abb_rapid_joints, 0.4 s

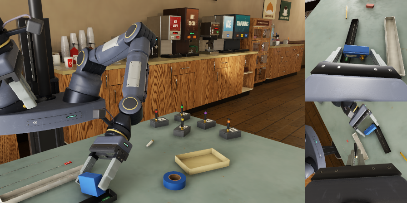R joints 5 57 32 38 -20 100 -58, 603 -127 245, -20 39 -90, 93 -20 -30, 8. L joints 7 68 17 75 43 19 52, 655 -19 36, 39 -70 -59, -92 -28 -28, 89. Torso joints 510. Camera 1191 -183 386, -82 52 -26, 53 85 0
T_ROB_R: MoveAbsJ [4.9,57.0,31.8,38.3,-20.0,99.6,-58.1], vmax, fine, tool0;
T_ROB_R: g_MoveTo 7.6;
T_ROB_L: MoveAbsJ [6.6,67.5,16.7,75.0,43.2,19.3,51.9], vmax, fine, tool0;
T_ROB_L: g_MoveTo 89.4;
Set_torso [510.1];

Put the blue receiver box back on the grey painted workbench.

T_ROB_R: g_MoveTo 0.4;
T_ROB_L: MoveAbsJ [6.4,67.5,16.4,74.8,43.1,19.8,52.1], vmax, fine, tool0;
T_ROB_L: g_MoveTo 49.4;
